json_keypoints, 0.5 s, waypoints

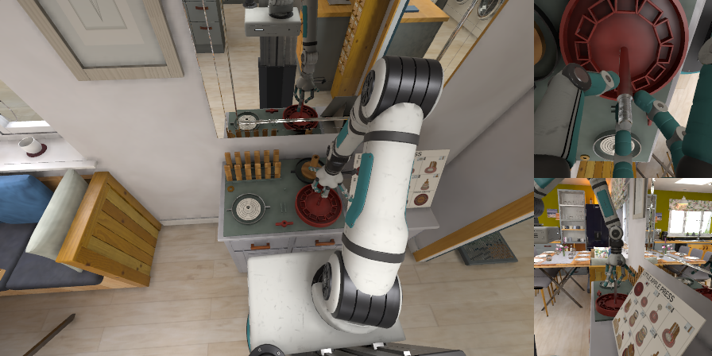R 492 -115 168, 0 0 -100, -61 79 0, 24, tips 0 -20 146, 111 -36 131, 12 16 147, -12 16 147, -111 -36 131. Base. Camera 14 180 1017, 55 -5 -83, -9 -100 0
{"arm": {"points": [492.6, -114.9, 287.8, 505.9, -132.5, 167.8, 479.0, -97.4, 167.8], "thumb": [0.0, -19.8, 146.3], "index": [111.0, -36.0, 131.0], "middle": [12.0, 16.4, 146.9], "ring": [-11.8, 16.4, 146.8], "little": [-111.4, -36.3, 130.5]}, "base": [0.0, 0.0, 0.000]}

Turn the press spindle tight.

{"arm": {"points": [492.0, -115.1, 287.6, 511.2, -124.7, 167.5, 472.1, -105.5, 167.6], "thumb": [0.0, -19.9, 146.3], "index": [113.1, -36.6, 128.9], "middle": [11.8, 16.3, 147.0], "ring": [-11.2, 16.6, 146.2], "little": [-113.8, -37.1, 128.1]}}
